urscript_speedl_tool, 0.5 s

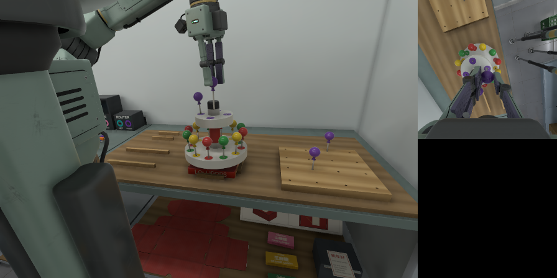R 4 51 533, 5 100 -3, -54 1 -84, 24. Base. Camera 335, -2 38 93, 100 6 0

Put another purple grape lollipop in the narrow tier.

speedl(in_tool([-0.010, 0.005, 0.026, 0.02, 0.00, 0.01]), a=5)
rq_move(210)
set_base([0.000, 0.000, 0.000])
